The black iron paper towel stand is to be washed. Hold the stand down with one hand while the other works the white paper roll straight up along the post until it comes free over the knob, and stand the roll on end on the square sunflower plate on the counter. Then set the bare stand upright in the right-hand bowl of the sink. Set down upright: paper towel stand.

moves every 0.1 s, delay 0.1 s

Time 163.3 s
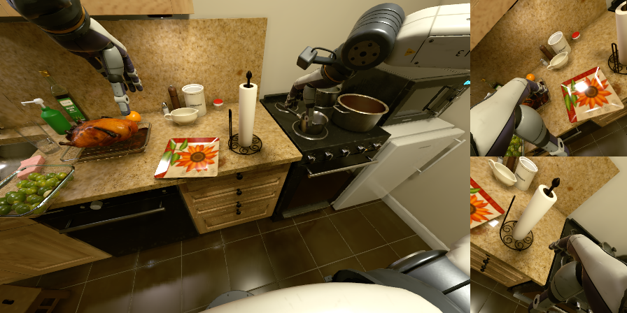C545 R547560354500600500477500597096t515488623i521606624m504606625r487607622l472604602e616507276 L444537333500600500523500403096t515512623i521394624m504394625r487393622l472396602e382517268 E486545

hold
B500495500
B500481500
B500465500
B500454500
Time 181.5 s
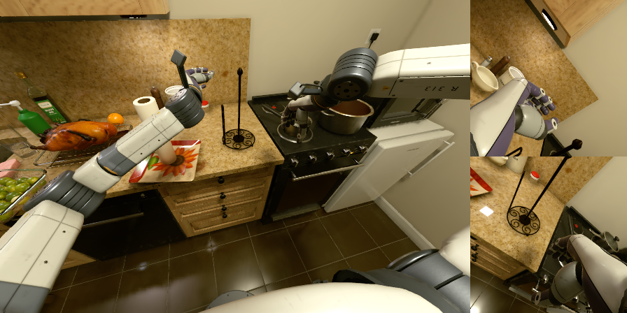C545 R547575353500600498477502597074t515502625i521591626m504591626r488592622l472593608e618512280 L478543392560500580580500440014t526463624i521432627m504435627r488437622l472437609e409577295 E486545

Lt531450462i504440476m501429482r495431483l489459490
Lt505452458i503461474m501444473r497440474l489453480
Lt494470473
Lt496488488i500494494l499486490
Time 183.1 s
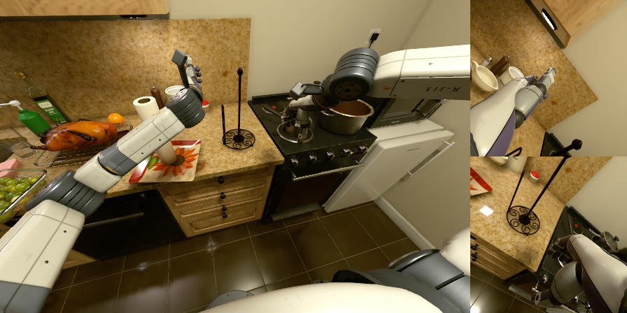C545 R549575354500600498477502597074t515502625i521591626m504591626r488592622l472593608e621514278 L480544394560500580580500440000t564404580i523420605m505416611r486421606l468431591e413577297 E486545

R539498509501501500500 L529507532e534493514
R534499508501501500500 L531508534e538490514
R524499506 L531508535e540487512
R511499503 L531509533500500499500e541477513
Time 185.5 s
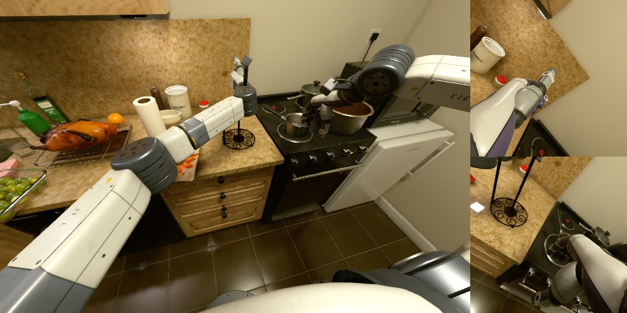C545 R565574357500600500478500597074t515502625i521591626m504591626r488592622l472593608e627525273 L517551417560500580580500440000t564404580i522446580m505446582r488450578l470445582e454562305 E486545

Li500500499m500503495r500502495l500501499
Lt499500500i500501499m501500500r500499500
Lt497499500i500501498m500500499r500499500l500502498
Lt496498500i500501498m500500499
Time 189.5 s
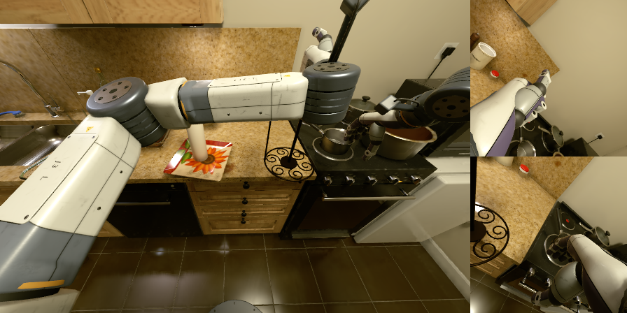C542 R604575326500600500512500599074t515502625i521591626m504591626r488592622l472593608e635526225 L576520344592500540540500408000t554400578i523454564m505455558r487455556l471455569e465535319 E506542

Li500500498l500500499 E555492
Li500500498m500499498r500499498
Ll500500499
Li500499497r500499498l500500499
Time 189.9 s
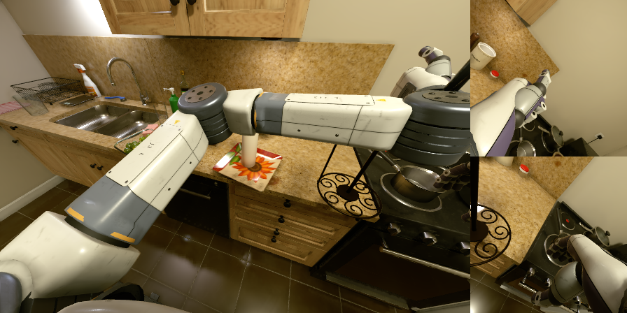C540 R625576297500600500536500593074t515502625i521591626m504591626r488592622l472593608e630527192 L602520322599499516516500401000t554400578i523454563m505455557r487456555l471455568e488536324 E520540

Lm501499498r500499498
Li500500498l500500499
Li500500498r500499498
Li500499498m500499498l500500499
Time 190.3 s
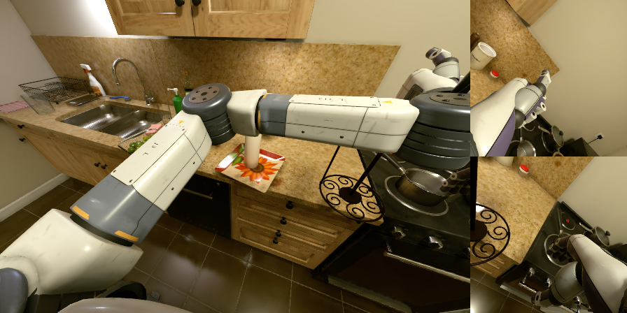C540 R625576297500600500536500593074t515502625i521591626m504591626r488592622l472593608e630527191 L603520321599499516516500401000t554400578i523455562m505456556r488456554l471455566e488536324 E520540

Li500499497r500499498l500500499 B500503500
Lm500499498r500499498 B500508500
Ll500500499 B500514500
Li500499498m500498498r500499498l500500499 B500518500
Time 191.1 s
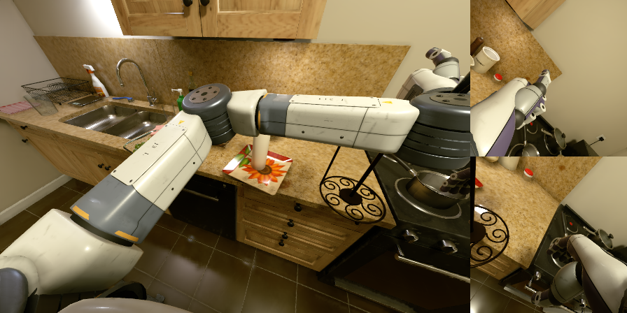C540 R625576297500600500536500593074t515502625i521591626m504591626r488592622l472593608e628527192 L603520321599499516516500401000t554400578i523456560m504456555r488457552l471455564e486536325 E520540

Ll500500499 B500543500
Li500499498m500498498 B500547500
Lr500499498l500500499 B500551500
Li500499498 B500554500
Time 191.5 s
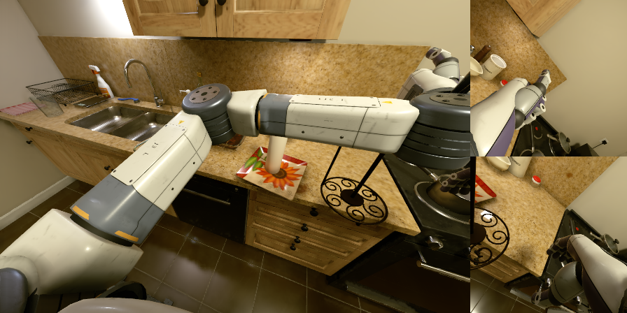C540 R625576297500600500536500593074t515502625i521591626m504591626r488592622l472593608e627527192 L603520321599499516516500401000t554400578i523456559m505457554r488457551l471455563e485536325 E520540

Ll500500499 B500559500
Li500499498r499499498 B500562500
Ll500500499 B500564500
Li500499498 B500567500
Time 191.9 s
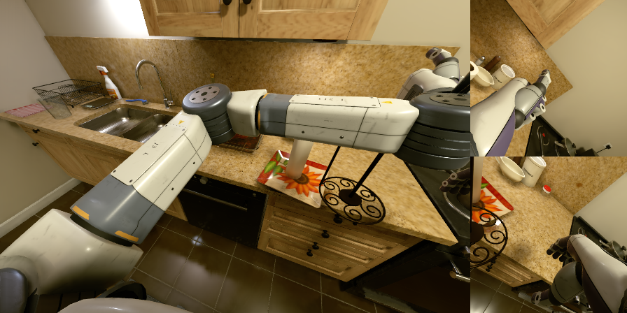C540 R625576297500600500536500593074t515502625i521591626m504591626r488592622l472593608e626527193 L603520321599499516516500401000t554400578i523457559m505457554r488457550l471455562e485536326 E520540

Lr500499498l500500499 B500569499
L500499500500500502500 B500571499
Ll500500499 B500574500
Lr500499498 B500575500
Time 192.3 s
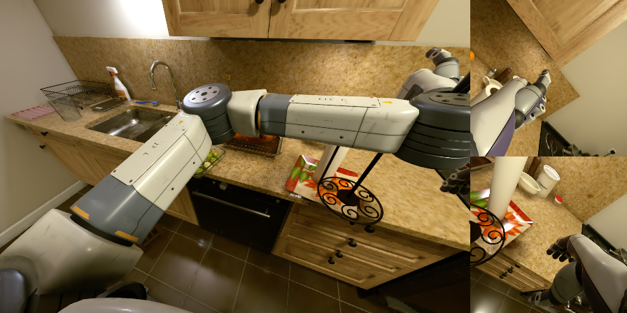C540 R625576297500600500536500593074t515502625i521591626m504591626r488592622l472593608e626527193 L603520321599500516516500401000t554400578i523457558m504457554r487458549l471455561e484536326 E520540

B500576500
Ll500500499 B500576500
L499499499r500499498 B500575500
B500576500
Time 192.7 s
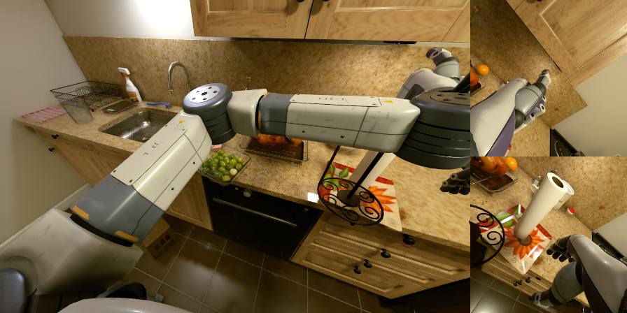C540 R626576297500600500536500593074t515502625i521591626m504591626r488592622l472593608e627527193 L603520321599500516516500401000t554400578i523457558m504457554r487458548l471455560e485536326 E520540

Ll500500499 B500576500
B500575500
B500574500
B500572500
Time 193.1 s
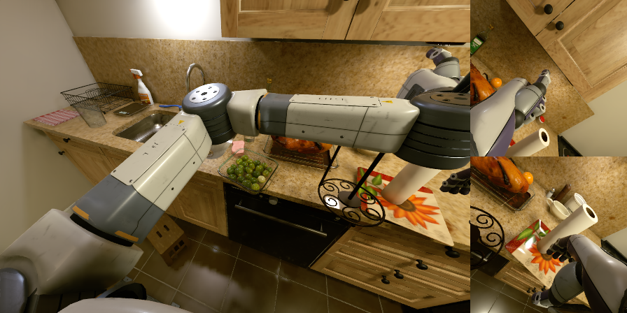C540 R626576297500600500536500593074t515502625i521591626m504591626r488592622l472593608e627527193 L603520321599500516516500401000t554400578i523457558m504457554r488458547l471455559e485536326 E520540

Ll499500499 B500570500
B500568500
B500565500
Ll500500499 B500563500
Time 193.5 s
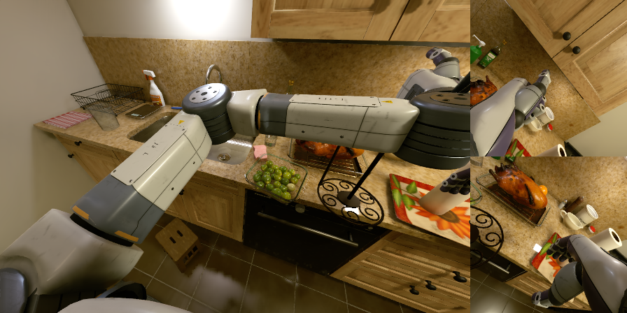C540 R625576297500600500536500593074t515502625i521591626m504591626r488592622l472593608e627527193 L603520321599500516516500401000t554400578i523457558m504457554r488458547l470455558e485536326 E520540

B500558500
B500556500
Ll500500499 B500552500
B500547500
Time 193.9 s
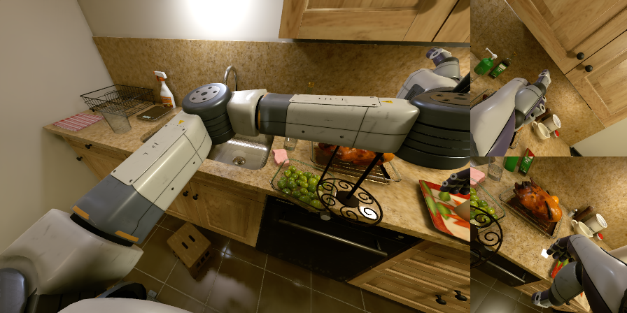C540 R625576297500600500536500593074t515502625i521591626m504591626r488592622l472593608e628527192 L603520321599500516516500401000t554400578i523457558m504457554r488458547l471455558e486536325 E520540

B500543500
Ll500500499 B500539500
B500534500
B500529500
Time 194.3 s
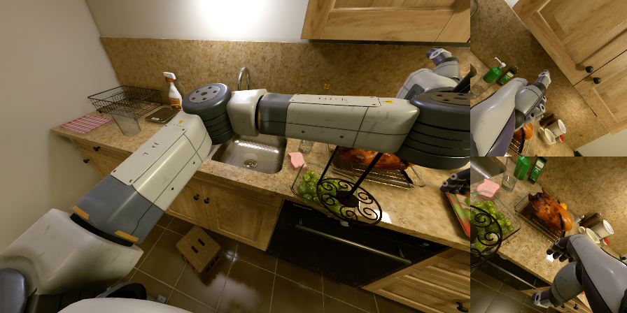C540 R626576297500600500536500593074t515502625i521591626m504591626r488592622l472593608e629527192 L603520321599500516516500401000t554400578i523457558m504457554r488458547l471455557e487536325 E520540

Ll500500499 B500524500
B500519500
B500514500
Ll500500499 B500509500
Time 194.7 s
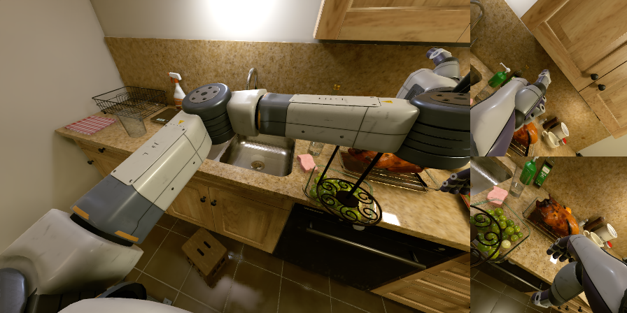C540 R626576297500600500536500593074t515502625i521591626m504591626r488592622l472593608e630527191 L603520321599500516516500401000t554400578i523457558m504457554r488458547l471456556e488536324 E520540

hold
hold
Ll500500499
hold
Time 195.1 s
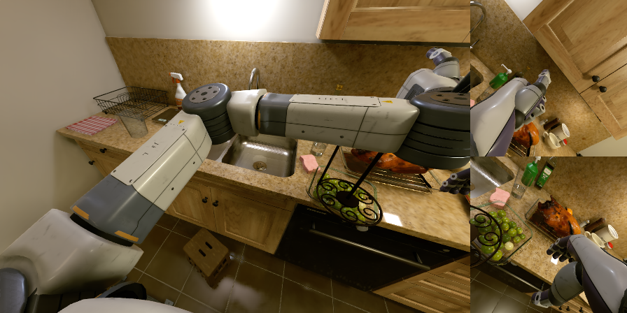C540 R625576297500600500536500593074t515502625i521591626m504591626r488592622l472593608e630527191 L603520321599500516516500401000t554400578i523457558m504457554r488458547l471456555e488536324 E520540

hold
Ll500500499
hold
hold
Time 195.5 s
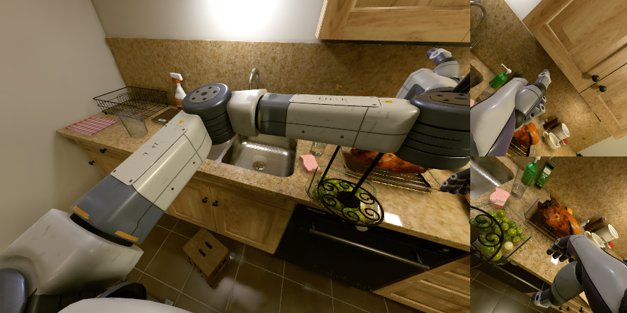C540 R625576297500600500536500593074t515502625i521591626m504591626r488592622l472593608e630527191 L603520321599500516516500401000t554400578i523457558m504457554r488458547l471456554e488536324 E520540

Ll500500499
hold
hold
L495499509500499501500
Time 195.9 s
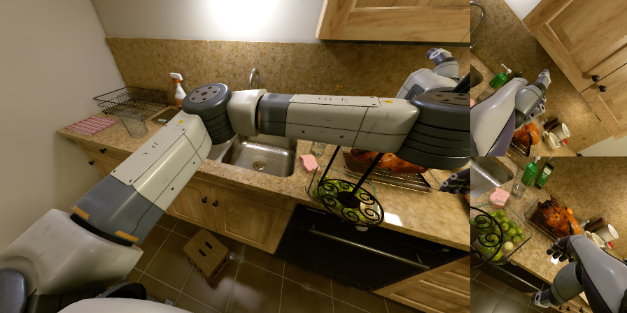C540 R625576297500600500536500593074t515502625i521591626m504591626r488592622l472593608e630527191 L603520321599500516516500401000t554400578i523457558m504457554r488458547l471456554e488536324 E520540

L490500520l500500499
L484501534501498501500e483520513
L480501543501497501500e482536515
L478502548501496501500e481542514
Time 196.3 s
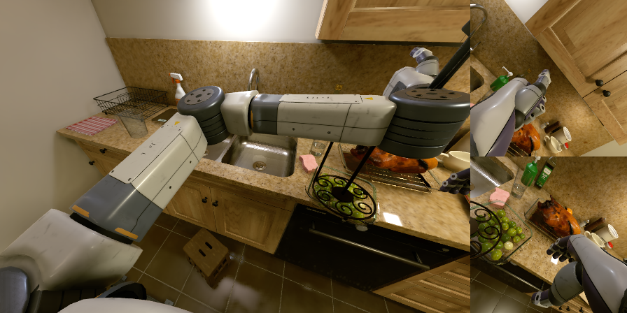C540 R625576297500600500536500593074t515502625i521591626m504591626r488592622l472593608e630527192 L598521332598499518518501402000t554400578i523457558m504457554r488458547l471457553e482544329 E520540

L478502546501497501500l500500499e479526511
L479502545501497501500e475514510
L479501545501497500500e477505508
L478501546501496500500e477503507
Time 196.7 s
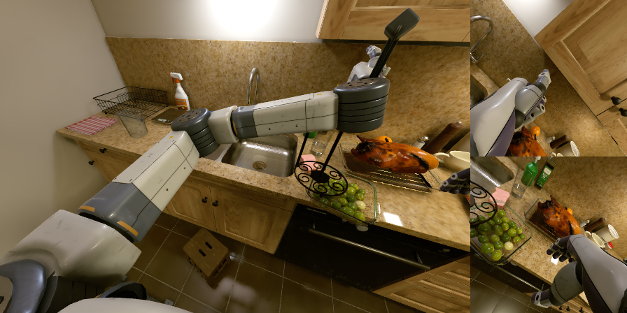C540 R625576297500600500536500593074t515502625i521591626m504591626r488592622l472593608e630527191 L590522351597499522522502403000t554400578i523457558m504457554r488458547l471457552e473553333 E520540

L478502546501496501500l500500499e477503506
L479501546501497501500e479502505
L479501546501497501500e484509504
L478501545501496500500e491521501
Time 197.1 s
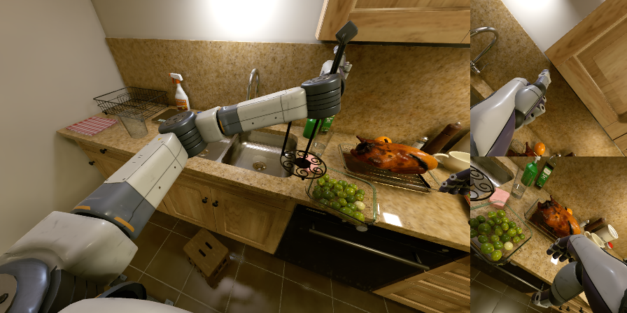C540 R625577297500600500536500593074t515502625i521591626m504591626r488592622l472593608e630528191 L581524371596498527527503404000t554400578i523457558m504457553r488458547l471457551e465557335 E520540

Re500502500 L479502545500496500500e495523501
L479501546501496501500e497520499
L479502546501497501500e497512500
L479500545501497500500l500500499e496501501
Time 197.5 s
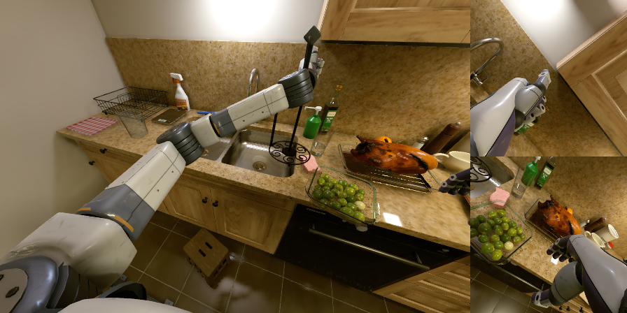C540 R625576297500600500536500593074t515502625i521591626m504591626r488592622l472593608e630527191 L573524391595497532532504405000t554400578i523457558m504457553r488458547l471457551e464564335 E520540

L478502545501496500500e495497501
L479504544501496500500e496494501
L479506544501496501500e499494501
L480514542500497501500
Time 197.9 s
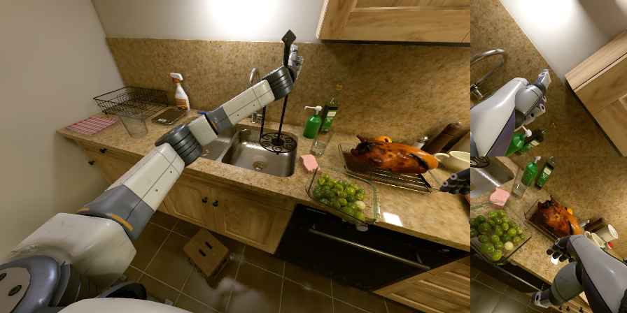C540 R625576297500600500536500593074t515502625i521591626m504591626r488592622l472593608e630527191 L564526411593495536536505407000t554400578i523457558m504457553r488458547l471457551e462563336 E520540

L482524538500497501500e503506499
L486535530500497500500
L490541521
L495548512500499501500
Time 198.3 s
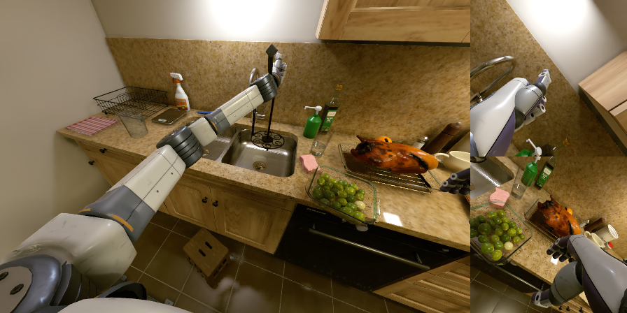C540 R626576297500600500536500593074t515502625i521591626m504591626r488592622l472593608e630527191 L558538426592494540540506408000t554400578i523457558m504457553r488458547l471457551e464570335 E520540

L498548505500499501500
L499550501
L500550499
L501549498
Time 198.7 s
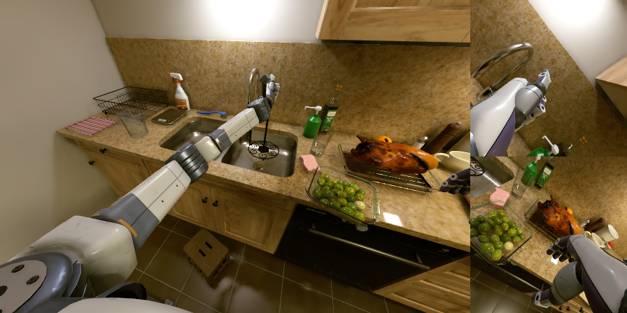C540 R625576297500600500536500593074t515502625i521591626m504591626r488592622l472593608e630527191 L556559429591494540541506409000t554400578i523457558m504457553r488458547l471457551e466584330 E520540

L500547499e518535481
L500541499e520529481
L501535499e517520484
L500527499e516513487
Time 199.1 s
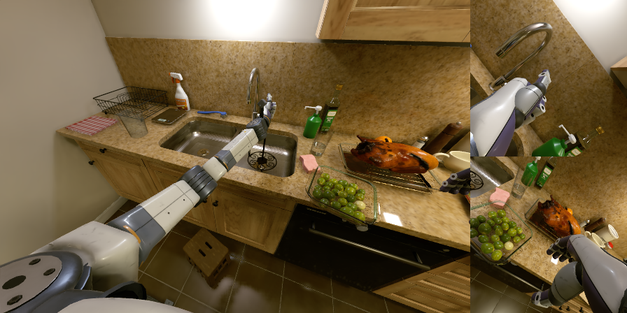C540 R625576297500600500536500593074t515502625i521591626m504591626r488592622l472593608e630527191 L556578429591494540541506409000t554400578i523457558m504457553r488458547l471457551e474596322 E520540

L500523500l500500499e515509489
L501513500e510504493
L501504500e504500499
L501499500e500498502
